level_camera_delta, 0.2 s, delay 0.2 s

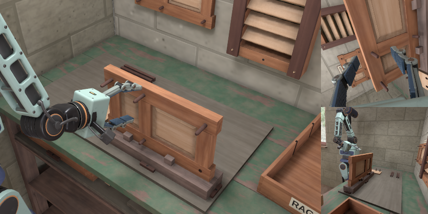R -70 607 772, 56 39 73, -24 92 -31, 80. Base. Camera 878, 1 62 78, 100 -2 0

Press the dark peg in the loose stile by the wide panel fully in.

R494498500494500505507 B500500500
